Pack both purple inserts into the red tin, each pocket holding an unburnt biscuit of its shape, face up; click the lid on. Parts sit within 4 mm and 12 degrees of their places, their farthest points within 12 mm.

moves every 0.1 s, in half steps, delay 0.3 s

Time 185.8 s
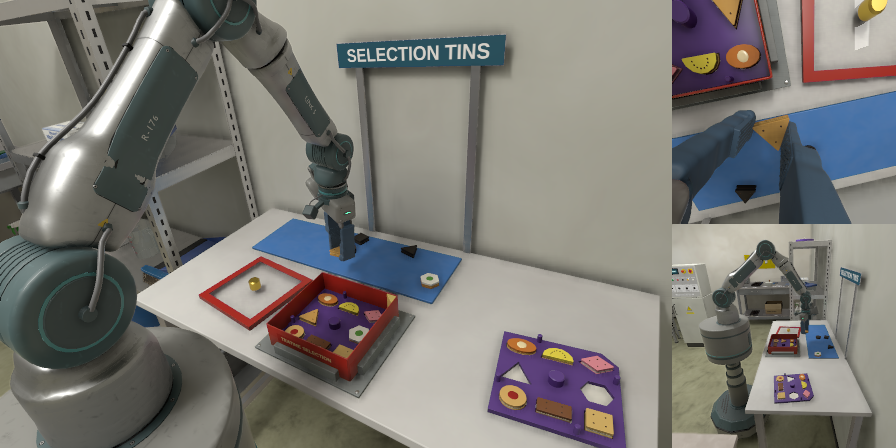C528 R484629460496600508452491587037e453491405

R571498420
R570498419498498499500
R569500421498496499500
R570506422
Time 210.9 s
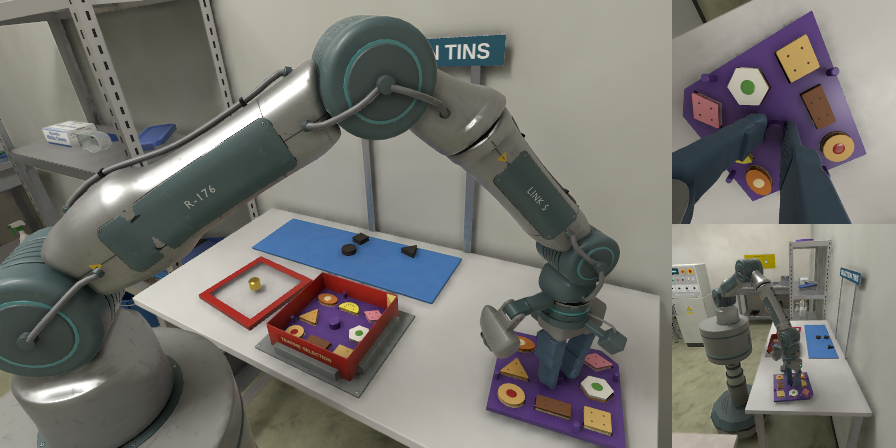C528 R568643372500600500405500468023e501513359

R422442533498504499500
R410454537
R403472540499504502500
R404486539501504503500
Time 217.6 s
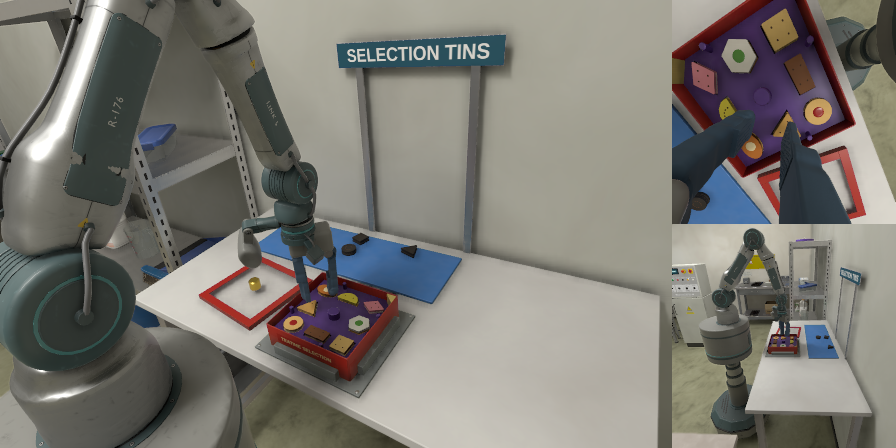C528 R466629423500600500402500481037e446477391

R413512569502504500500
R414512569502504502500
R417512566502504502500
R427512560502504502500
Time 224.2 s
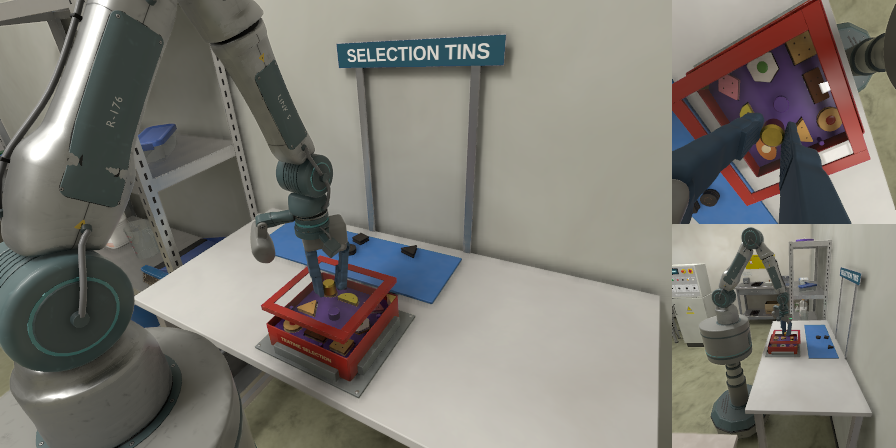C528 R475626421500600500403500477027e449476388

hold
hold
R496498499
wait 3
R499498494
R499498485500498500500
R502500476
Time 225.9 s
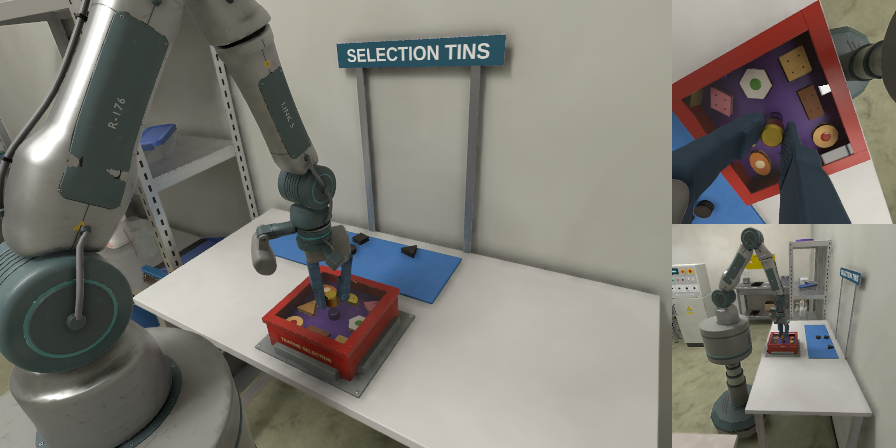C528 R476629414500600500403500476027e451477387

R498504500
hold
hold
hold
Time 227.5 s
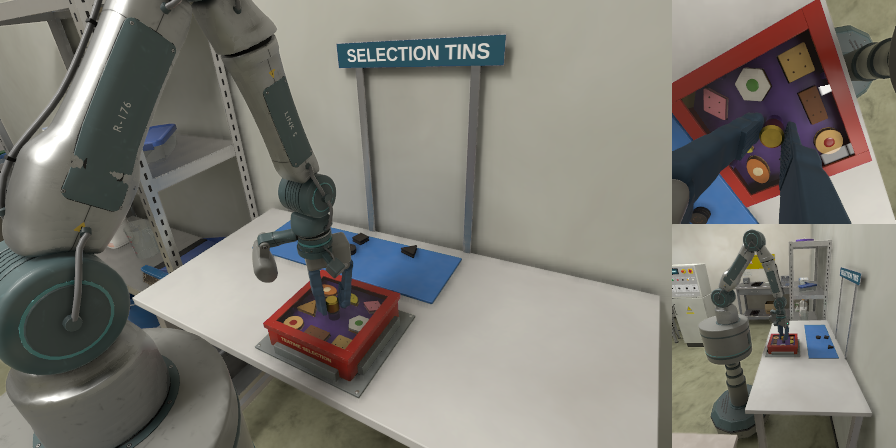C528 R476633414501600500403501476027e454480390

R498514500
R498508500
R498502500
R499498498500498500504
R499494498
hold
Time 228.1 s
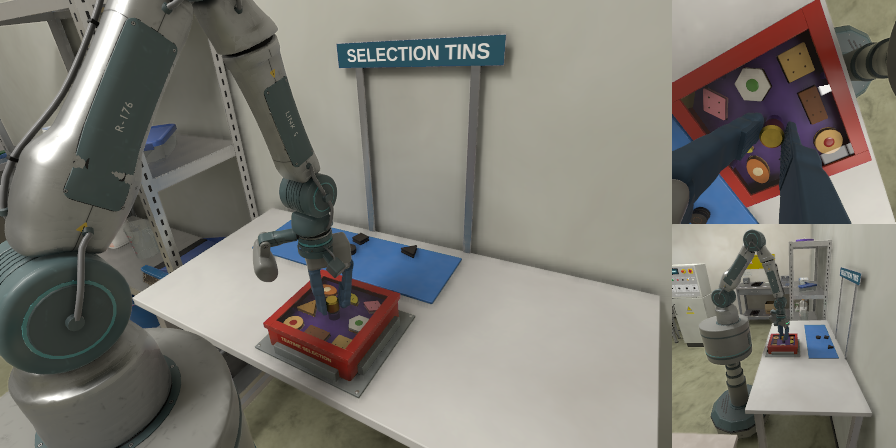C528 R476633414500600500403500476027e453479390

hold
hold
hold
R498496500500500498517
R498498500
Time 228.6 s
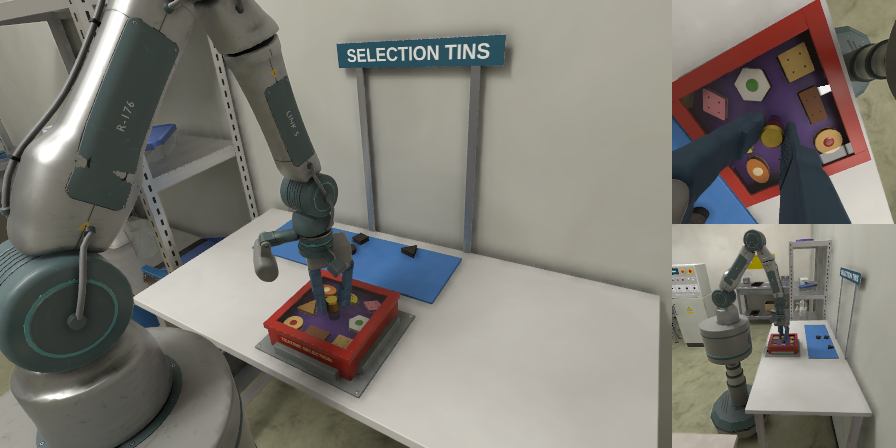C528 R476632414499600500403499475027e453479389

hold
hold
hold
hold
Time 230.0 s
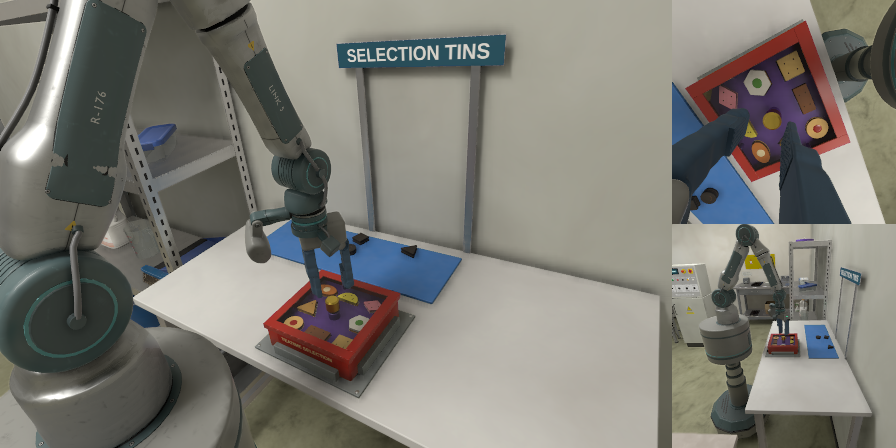C528 R475621414500600500403500475044e445471381

R500474500
R500486500
hold
hold
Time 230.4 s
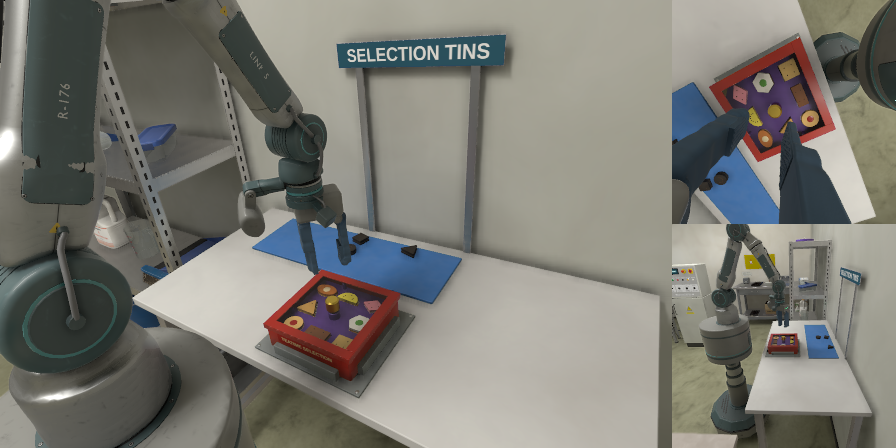C528 R475607414500600500403500476044e438465372

hold
hold
hold
hold
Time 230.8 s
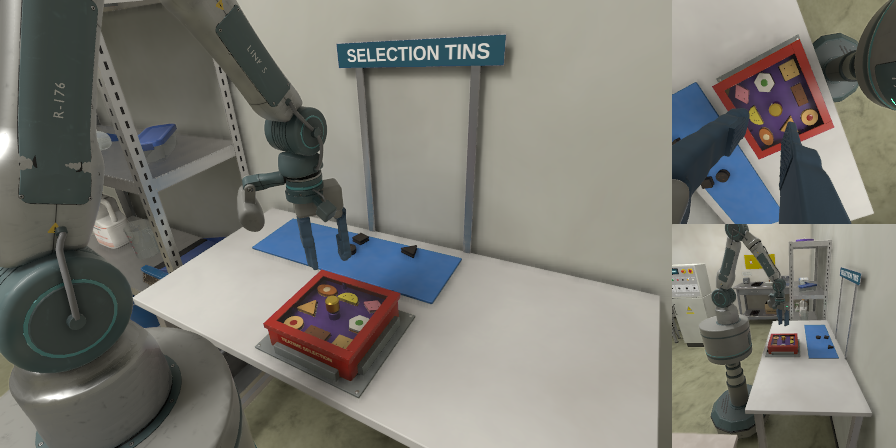C528 R475605414500600500403500476044e437465371

hold
hold
hold
hold
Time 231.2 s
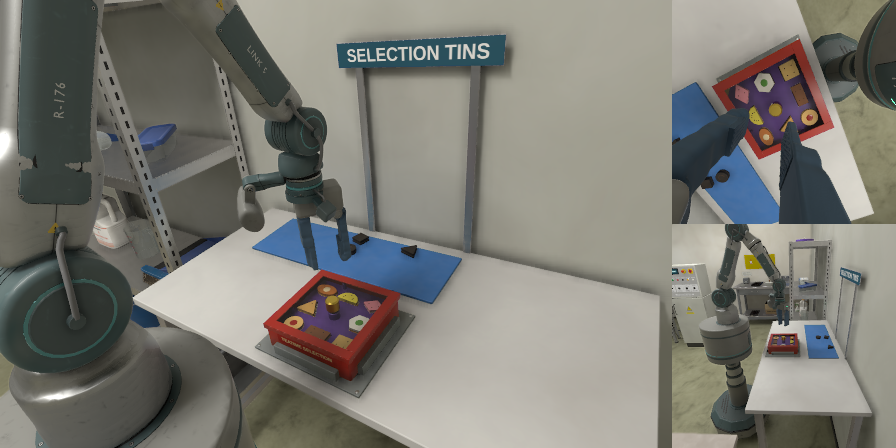C528 R475605414500600500403500476044e437465371

hold
hold
hold
hold
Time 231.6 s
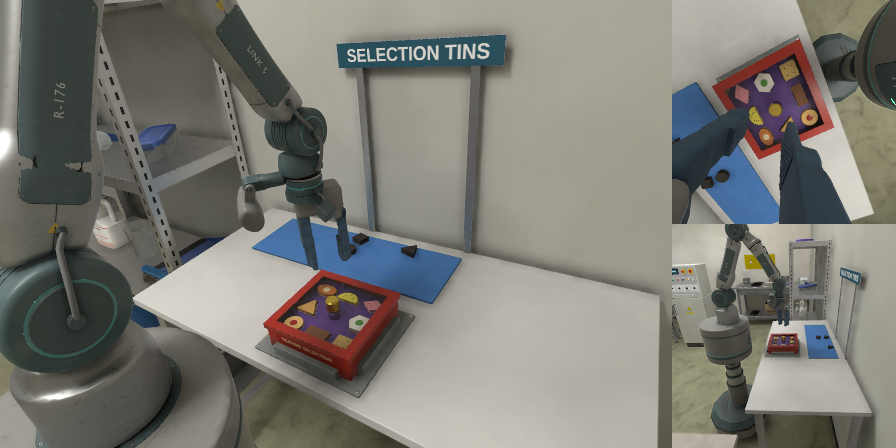C528 R475605414500600500403500476044e437465371

done
